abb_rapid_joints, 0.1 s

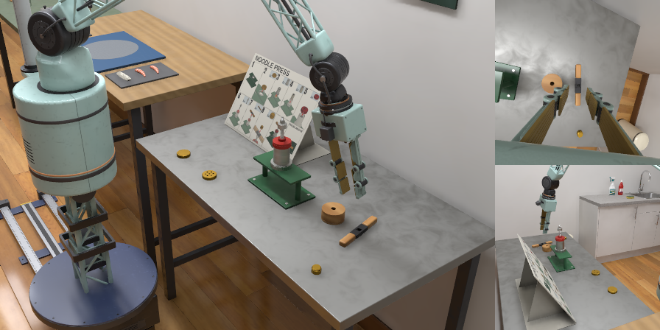R joints 59 55 88 1 23 114, 530 -824 147, 13 -21 -97, 10 -97 23, 47. Torso joints 233. Camera -496 -1828 1030, 48 72 -50, 83 -56 -1
MoveAbsJ [58.9,54.7,87.7,0.9,23.0,113.9], vmax, fine, tool0;
g_MoveTo 47.0;
Set_torso [232.5];

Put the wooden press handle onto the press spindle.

MoveAbsJ [58.9,59.7,77.0,-0.1,36.6,112.1], vmax, fine, tool0;
